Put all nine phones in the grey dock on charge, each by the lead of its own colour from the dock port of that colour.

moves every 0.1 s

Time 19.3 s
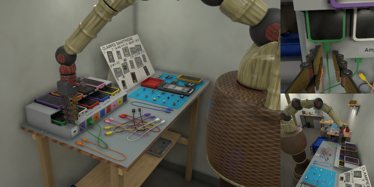C523 R430644516500600500549500587022e509506498

R536490496500506500500
R538496503500513500500
R544503511500524499500
R550506517500532499500
R557508521500537499500
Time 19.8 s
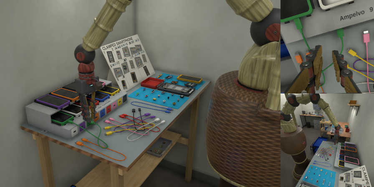C523 R450644518500600501573499568022e516494500

R562508523500538500500
R565509523500538499500
R566509523500538499500
R565509523500537499500
R564509523501537499500
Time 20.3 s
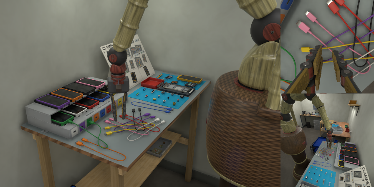C523 R481649529501600500600500509022e527487510

R564509523501537499500
R562509522501536499500
R556508520501534500500
R548507517501530500500
R538506513500525499500
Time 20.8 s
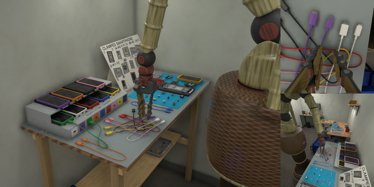C523 R510654540500600500587500450022e538485522

R528504511500520499500
R520504508500512499500
R516504506501505500500
R510503503
R505500501
